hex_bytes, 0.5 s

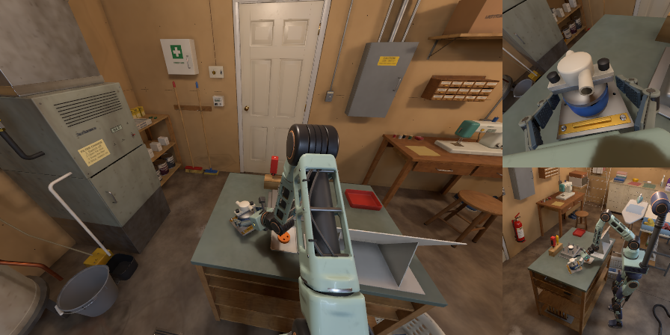R -23 681 570, -48 60 64, 80 1 60, 124. Base. Camera 741, 0 56 83, 100 0 0

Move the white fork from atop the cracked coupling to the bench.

C228315F377F74D76B641800800800
